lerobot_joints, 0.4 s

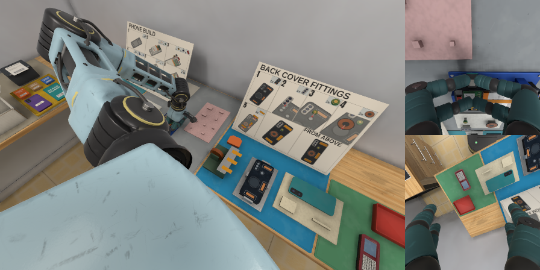R joints 106 31 -91 74 -79 101 134, 545 -164 332, 0 0 -100, 0 100 0, 112, tips 19 -66 131, 19 66 131, -19 66 131, -19 -66 131. L joints 45 104 -89 113 -111 55 -136, 244 535 26, -9 20 -97, -91 -41 0, 4, tips 19 10 109, 19 -11 110, -19 -6 108, -19 7 108. Torso joints 737. Base. Head 58 55. Camera 91 63 624, 30 48 -82, 85 -53 0
{"right_j1.pos": 105.9, "right_j2.pos": 30.9, "right_j3.pos": -90.7, "right_j4.pos": 74.2, "right_j5.pos": -78.8, "right_j6.pos": 100.8, "right_j7.pos": 134.3, "right_grip.pos": 100, "right_thumb_x.pos": 18.6, "right_thumb_y.pos": -65.9, "right_thumb_z.pos": 131.2, "right_index_x.pos": 18.6, "right_index_y.pos": 65.7, "right_index_z.pos": 131.2, "right_middle_x.pos": -18.6, "right_middle_y.pos": 65.7, "right_middle_z.pos": 131.2, "right_ring_x.pos": -18.6, "right_ring_y.pos": -65.7, "right_ring_z.pos": 131.2, "left_j1.pos": 45.0, "left_j2.pos": 104.5, "left_j3.pos": -88.6, "left_j4.pos": 113.5, "left_j5.pos": -110.8, "left_j6.pos": 55.4, "left_j7.pos": -135.6, "left_grip.pos": 4, "left_thumb_x.pos": 18.6, "left_thumb_y.pos": 9.8, "left_thumb_z.pos": 109.4, "left_index_x.pos": 18.6, "left_index_y.pos": -10.7, "left_index_z.pos": 109.6, "left_middle_x.pos": -18.6, "left_middle_y.pos": -6.4, "left_middle_z.pos": 108.0, "left_ring_x.pos": -18.6, "left_ring_y.pos": 6.7, "left_ring_z.pos": 108.3, "t1.pos": 736.8, "forward.pos": 0.0, "left.pos": 0.0, "turn_left.pos": 0.0, "pan.pos": 58.0, "tilt.pos": 55.1}

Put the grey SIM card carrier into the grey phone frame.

{"right_j1.pos": 105.9, "right_j2.pos": 31.0, "right_j3.pos": -90.7, "right_j4.pos": 74.3, "right_j5.pos": -78.8, "right_j6.pos": 100.8, "right_j7.pos": 134.3, "right_grip.pos": 100, "right_thumb_x.pos": 18.6, "right_thumb_y.pos": -65.8, "right_thumb_z.pos": 131.2, "right_index_x.pos": 18.6, "right_index_y.pos": 65.7, "right_index_z.pos": 131.2, "right_middle_x.pos": -18.6, "right_middle_y.pos": 65.7, "right_middle_z.pos": 131.2, "right_ring_x.pos": -18.6, "right_ring_y.pos": -65.7, "right_ring_z.pos": 131.2, "left_j1.pos": 44.9, "left_j2.pos": 104.2, "left_j3.pos": -88.9, "left_j4.pos": 112.4, "left_j5.pos": -109.8, "left_j6.pos": 54.4, "left_j7.pos": -137.0, "left_grip.pos": 0, "left_thumb_x.pos": 18.6, "left_thumb_y.pos": 6.7, "left_thumb_z.pos": 107.5, "left_index_x.pos": 18.6, "left_index_y.pos": -5.6, "left_index_z.pos": 106.5, "left_middle_x.pos": -18.6, "left_middle_y.pos": -4.7, "left_middle_z.pos": 106.5, "left_ring_x.pos": -18.6, "left_ring_y.pos": 5.1, "left_ring_z.pos": 107.3, "t1.pos": 736.8, "forward.pos": -0.1, "left.pos": 0.0, "turn_left.pos": 0.0, "pan.pos": 58.0, "tilt.pos": 55.1}
